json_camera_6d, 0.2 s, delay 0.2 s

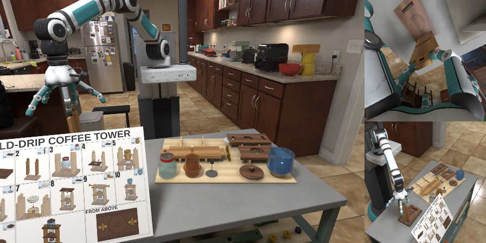R -403 -48 742, 2 93 37, -97 11 -22, 158, tips 0 -118 127, 25 -6 148, 69 95 129, -69 95 129, -26 -8 148. Base. Camera 502, -2 -93 -37
{"arm": {"position": [-0.403, -0.048, 0.742], "rotation": [0.243, 0.360, -0.901, -0.970, 0.107, -0.219], "gripper": 0.158, "thumb": [0.000, -0.118, 0.127], "index": [0.025, -0.006, 0.148], "middle": [0.069, 0.095, 0.129], "ring": [-0.069, 0.095, 0.129], "little": [-0.026, -0.008, 0.148]}, "base": [0.000, 0.000, 0.000]}

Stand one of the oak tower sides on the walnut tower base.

{"arm": {"position": [-0.403, -0.044, 0.743], "rotation": [0.243, 0.360, -0.901, -0.970, 0.109, -0.218], "gripper": 0.158, "thumb": [0.000, -0.118, 0.127], "index": [0.032, -0.008, 0.148], "middle": [0.068, 0.094, 0.130], "ring": [-0.069, 0.095, 0.129], "little": [-0.033, -0.010, 0.148]}, "base": [0.000, 0.000, 0.000]}
